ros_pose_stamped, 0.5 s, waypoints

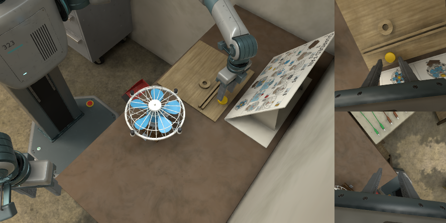R 510 -269 239, 0 0 -100, -72 -70 0, 51. L 668 406 66, 0 0 -100, 17 99 0, 50. Base. Camera 841 -210 952, -29 40 -87, 78 63 3
right_pose: {position: {x: 0.5105, y: -0.2693, z: 0.2388}, orientation: {x: -0.921, y: 0.388, z: 0.000, w: 0.001}}
right_gripper: {position: 0.0514}
left_pose: {position: {x: 0.6682, y: 0.4063, z: 0.0659}, orientation: {x: 0.083, y: 0.997, z: 0.002, w: 0.000}}
left_gripper: {position: 0.0504}
base: {forward: 0.0000, left: 0.0000, turn_left: 0.000}

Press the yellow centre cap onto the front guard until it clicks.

right_pose: {position: {x: 0.5105, y: -0.2693, z: 0.2387}, orientation: {x: -0.921, y: 0.388, z: 0.000, w: 0.000}}
left_pose: {position: {x: 0.6682, y: 0.4057, z: 0.0253}, orientation: {x: 0.087, y: 0.996, z: -0.003, w: 0.002}}
base: {forward: 0.0001, left: 0.0000, turn_left: 0.000}
